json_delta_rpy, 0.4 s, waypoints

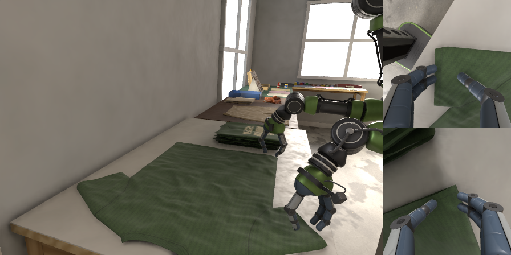R 350 -243 38, 0 0 -100, -96 29 0, 39, tips 0 -28 146, 12 27 147, -12 27 147. L 236 245 37, 0 0 -100, 85 53 0, 39, tips 0 29 145, 12 -27 147, -12 -27 147. Base. Camera 325 848 431, 34 -90 -27, -94 -35 2

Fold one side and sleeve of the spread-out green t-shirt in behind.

{"right": {"position": {"x": 2.8, "y": 0.1, "z": -19.1}, "rotation": {"roll": 0.0, "pitch": -0.1, "yaw": 0.0}, "thumb": {"thumb_x": 0.0, "thumb_y": -0.3, "thumb_z": 0.0}, "index": {"index_x": 0.0, "index_y": 0.5, "index_z": 0.4}, "middle": {"middle_x": 0.0, "middle_y": 0.5, "middle_z": 0.4}}, "left": {"position": {"x": 2.1, "y": 2.4, "z": -18.8}, "rotation": {"roll": 0.0, "pitch": 0.0, "yaw": 0.2}, "thumb": {"thumb_x": 0.0, "thumb_y": 0.3, "thumb_z": 0.1}, "index": {"index_x": 0.0, "index_y": -0.4, "index_z": 0.1}, "middle": {"middle_x": 0.0, "middle_y": -0.4, "middle_z": 0.1}}, "base": {"forward": 0.2, "left": 0.2, "turn_left": 0.0}}
